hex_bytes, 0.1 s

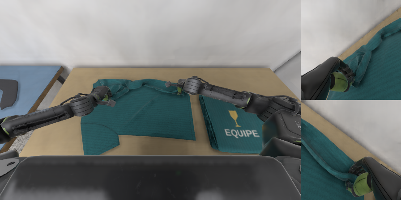R 186 527 401, 1 100 5, 14 -5 99, 17, tips 16 35 122, 21 66 125, 4 69 125, -12 66 121, -28 68 109. L -244 498 335, 0 97 24, 0 24 -97, 0, tips 17 -49 121, 20 -58 127, 5 -52 124, -12 -48 122, -28 -51 110. Base. Head 0 57. Camera 548, 0 84 54, 100 0 0

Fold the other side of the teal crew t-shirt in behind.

800812801800800800FFF8038177FC8007E97FE8007EE7FF8007EE800800800800800800800800800800FFF800800800800800800800800800800800800800800800800800800800800
